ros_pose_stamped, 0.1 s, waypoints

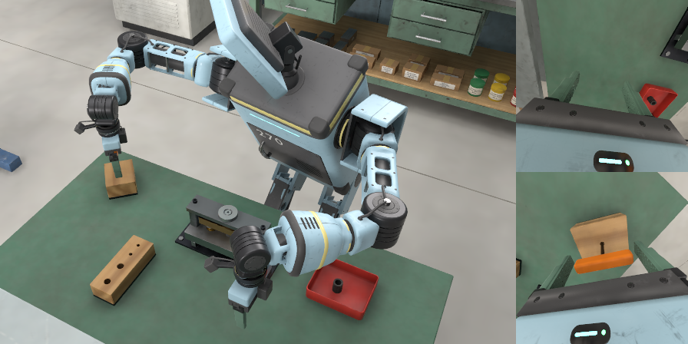R 410 -423 108, -1 -1 -100, -62 -79 1, 110. L 615 256 185, 0 0 -100, -99 -17 0, 78. Base. Camera 1128 655 1212, -58 -43 -69, -60 80 0
right_pose: {position: {x: 0.4102, y: -0.4230, z: 0.1084}, orientation: {x: 0.945, y: -0.327, z: -0.002, w: 0.005}}
right_gripper: {position: 0.1100}
left_pose: {position: {x: 0.6152, y: 0.2564, z: 0.1845}, orientation: {x: 0.764, y: -0.645, z: 0.000, w: 0.002}}
left_gripper: {position: 0.0779}
base: {forward: 0.0000, left: 0.0000, turn_left: 0.000}

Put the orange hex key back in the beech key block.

right_pose: {position: {x: 0.4103, y: -0.4230, z: 0.1671}, orientation: {x: 0.947, y: -0.320, z: -0.001, w: 0.005}}
left_pose: {position: {x: 0.6145, y: 0.2567, z: 0.1838}, orientation: {x: 0.769, y: -0.640, z: -0.001, w: 0.003}}
base: {forward: 0.0000, left: 0.0002, turn_left: 0.000}
